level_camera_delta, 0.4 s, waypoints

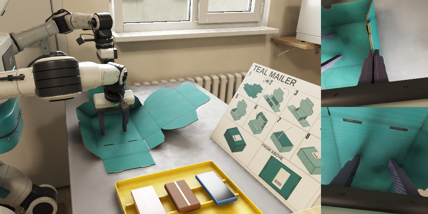R -172 481 922, -13 92 36, -94 0 -33, 70. L -210 372 1058, 0 100 1, -33 -1 94, 2. Base. Camera 500, 0 39 92, 100 0 0

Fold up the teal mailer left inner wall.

R500510498499500500500 L483503547499499500523 B500500500
